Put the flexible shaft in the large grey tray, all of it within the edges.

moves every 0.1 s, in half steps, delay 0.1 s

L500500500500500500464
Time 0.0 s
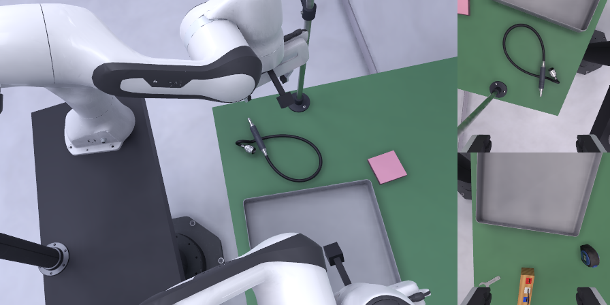C567 R535686248504600509595493529080e427588212 L502684362505600495410502456080e387604334

L492506497497500498500
L478518493490500496500
L463534491483502494500
L452550489475504491500
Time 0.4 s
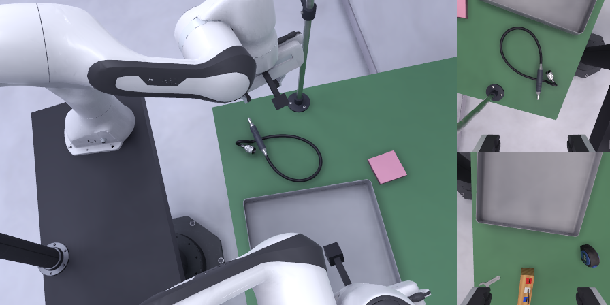C567 R535686248504600509595493529080e427588212 L499687361507599490410502456052e385603335

L451564491471504489500
L459572498470504488500e501476540
L469580509468504487500e531468559
L479586518468502487500e563460588
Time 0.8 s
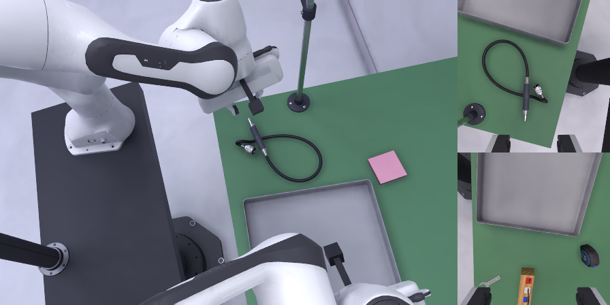C567 R535686248504600509595493529080e427588212 L490701359515594469409500459044e382598342

L489578521473502490500
L498558518481502493500
L501548517486502496500
L505544519487500494500
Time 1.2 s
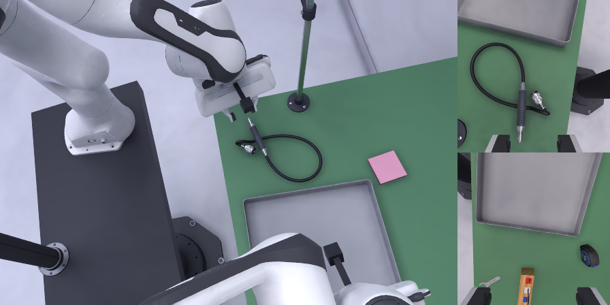C567 R535686248504600509595493529080e427588212 L487717363520585452408500461044e397591364

L513548525484500492500e567526706
L517566529479502492500e573560705
L516570531481500493500e563572652
L510554522489500495500e539558593
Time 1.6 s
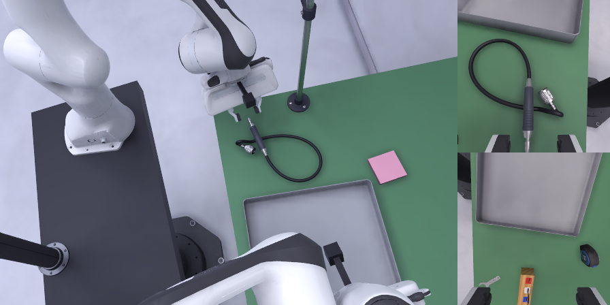C567 R535686248504600509595493529080e427588212 L490730370524576440407500462044e412597405

L507526511495500497500
L503510507
hold
hold
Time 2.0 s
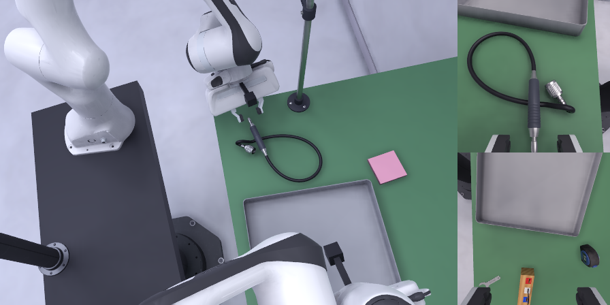C567 R535686248504600509595493529080e427588212 L491735372526573437407500463044e417605419

L501502498
L503516492505500503500
L507534485511500505500
L508546479513500506500
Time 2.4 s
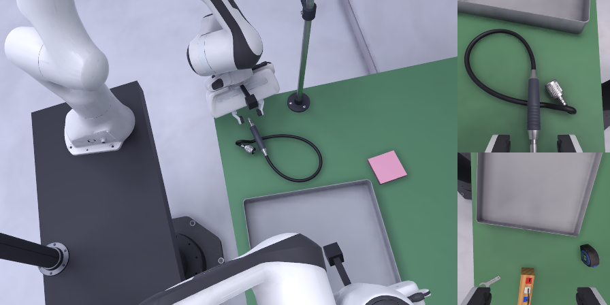C567 R535685248504600509595493529080e427588212 L492737371525575439407500462044e419606419

L508550476513500506500
L507544481512500503500
L504532486
L500516496
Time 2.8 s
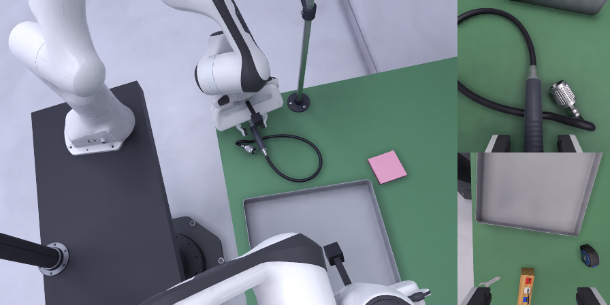C567 R535686248504600509595493529080e427588212 L493747367522581445407500463044e429614420

L501506498
L501500498
hold
L500500500500500500460
L500500500500500500460
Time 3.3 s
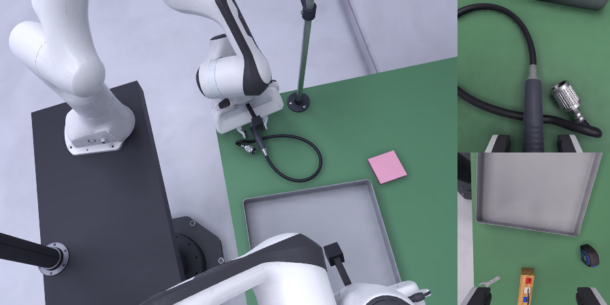C567 R535686248504600509595493529080e427588212 L493749366522581446407500463044e431617421

L500500500500500500460
L500500500500500500460
L500500500500500500479
hold
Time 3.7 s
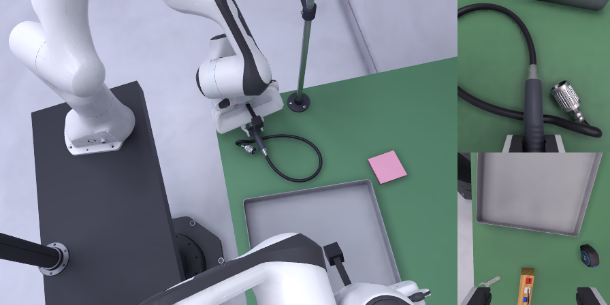C567 R535686248504600509595493529080e427588212 L493749366522581446407500463018e431617421

L500496500
L500482500
L500462500
L501434498
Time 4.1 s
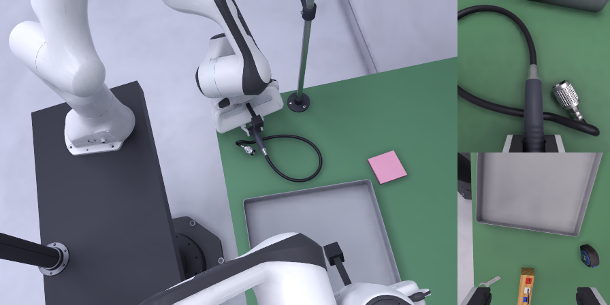C567 R535686248504600509595493529080e427588212 L493747366522581446407500462018e430615420

L500412496498498499500
L500398493497496498500
L501394491494494499500
L500402488494496499500
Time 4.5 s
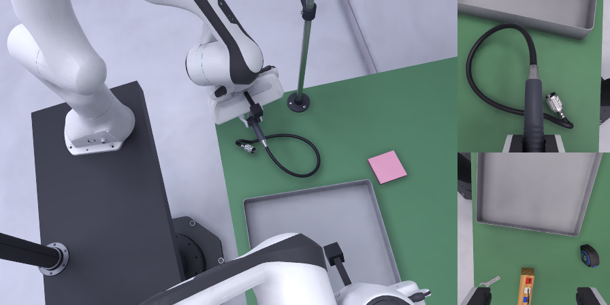C567 R535686248504600509595493529080e427588212 L494729365524581446408501460018e416598404

L497416489494496499500
L501414491494496499500e414496320
L504398490493496496500
L503388488494494494500
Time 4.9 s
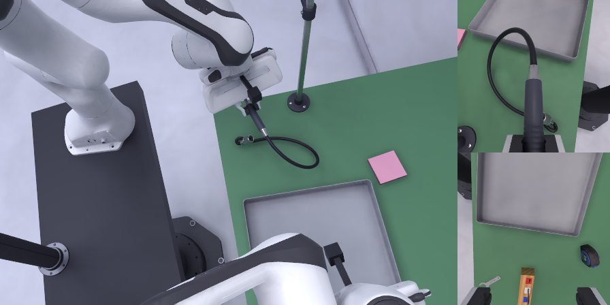C567 R535686248504600509595493529080e427588212 L493709363527579445410500456018e397591366

L501386487493494496500
L501386487492494495500e429526444
L503388488492494495500e438526457
L503388488492494495500e446524469
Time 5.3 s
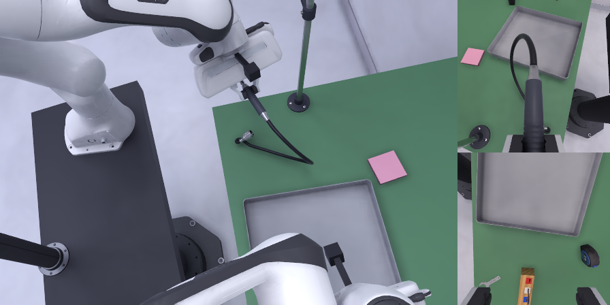C567 R535686248504600509595493529080e427588212 L493685361532576444413501451018e377597346

L502388489490494496500e454520479
L503386488490492496500e460518485
L503386483493492496500e465516488
L504390479493496496500e473514490
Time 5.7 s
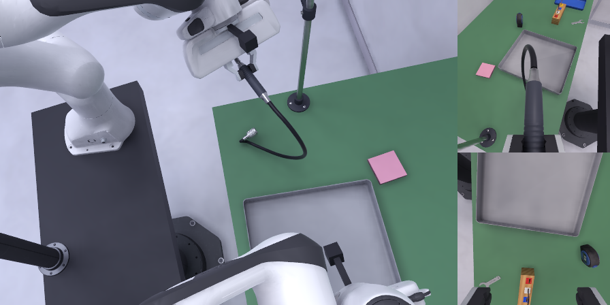C567 R535686248504600509595493529080e427588212 L494661358537572442416500446018e367602339

L505396465495498497500
L505404454
L505412447498500496500
L505430442e490508494
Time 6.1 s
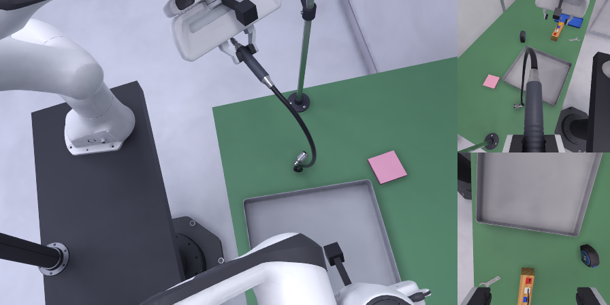C567 R535686248504600509595493529080e427588212 L494638350540571442418499443018e362604338

L506454440e494510491
L505480439e492510490
L505506439e492510490
L505534439e490512489
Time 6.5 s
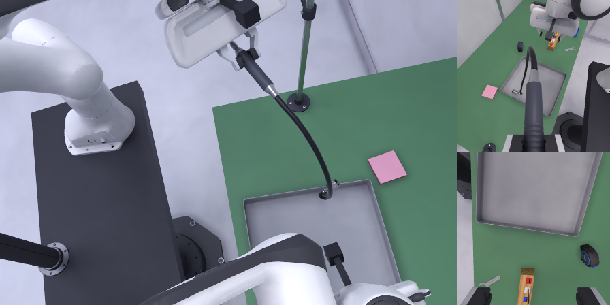C567 R535686248504600509595493529080e427588212 L495628337540570441418500443018e360606336

L505558442e491514488
L505574447e491514488
L505582451e495512490
L502576463e498508492
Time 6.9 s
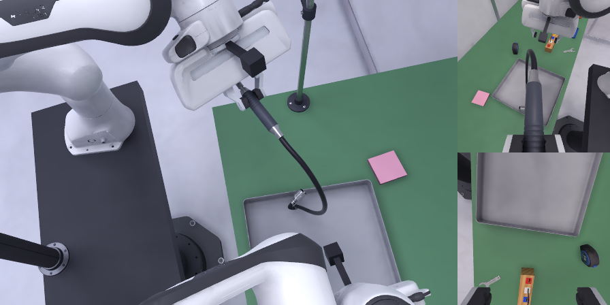C567 R535686248504600509595493529080e427588212 L497639324540570441417500444018e358609333

L501558484e499506494
L499534497
L499514502
L500502500
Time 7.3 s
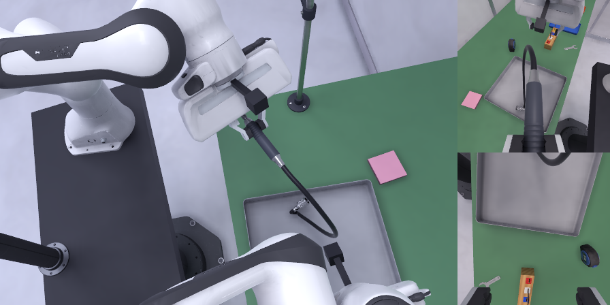C567 R535686248504600509595493529080e427588212 L497652319540570441417500444018e358610332

hold
hold
hold
hold
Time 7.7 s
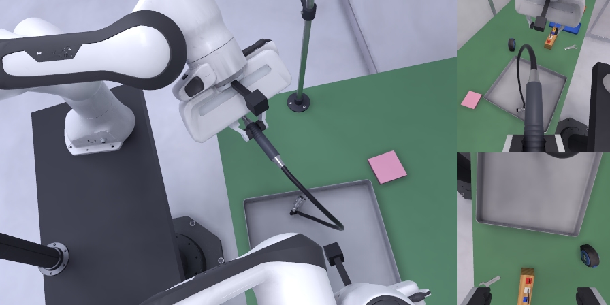C567 R535686248504600509595493529080e427588212 L497653319540570441417500444018e359610332

hold
hold
hold
L500516496
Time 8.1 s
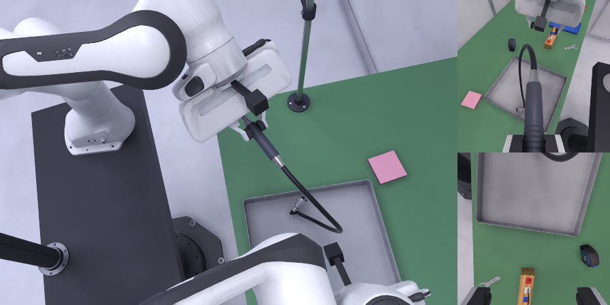C567 R535686248504600509595493529080e427588212 L497653319540570441417500444018e359610332

L503538492
L503566488500498500500e512502491
L502588485502498501500e517504487
L503600480e526504485
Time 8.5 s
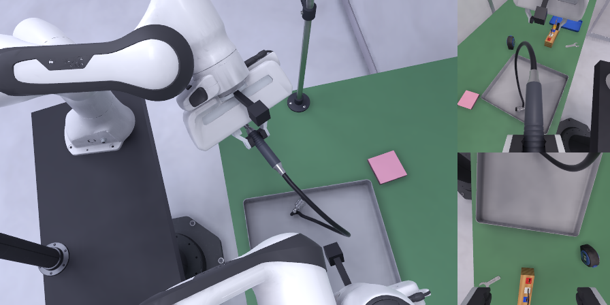C567 R535686248504600509595493529080e427588212 L498661318540570441418500443018e360610331

L505606480502498501500e534504483
L504608479503498502500e538506481
L503608480e541512476
L503606480502498501500e542520470
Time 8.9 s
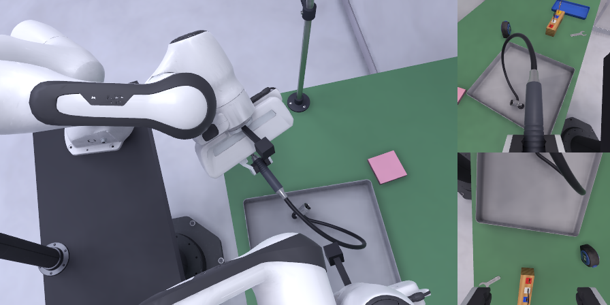C567 R535686248504600509595493529080e427588212 L499684313540572443418500443018e367611327

L504606482503498502500e544530464
L504606479e542540458
L504606479502500501500e539548456
L504604479503498502500e535556456
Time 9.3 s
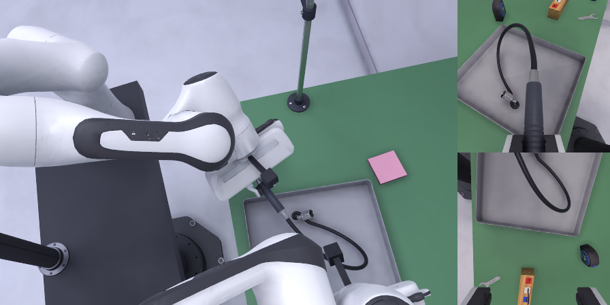C567 R535686248504600509595493529080e427588212 L500708308539573444418500442018e377617320

L506602475503498502500e532562456
L509594470505498503500e527566460
L513586468507496504500
L514578466507496504500
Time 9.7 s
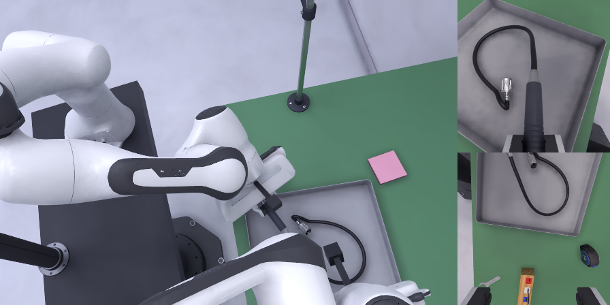C567 R535686248504600509595493529080e427588212 L502730302538576447419500441018e385630310

L513570468507496504500
L507554481
L501538491502500501500
L501520498
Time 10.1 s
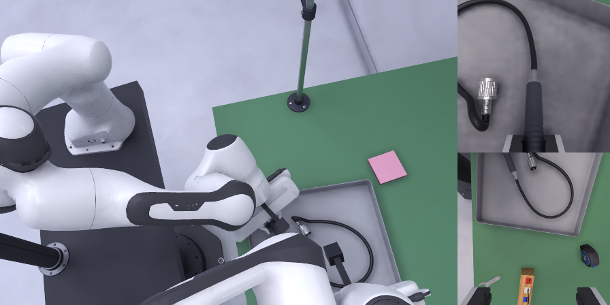C567 R535686248504600509595493529080e427588212 L504745296537579452421500439018e389642305

hold
hold
hold
L500502500502500501528
hold
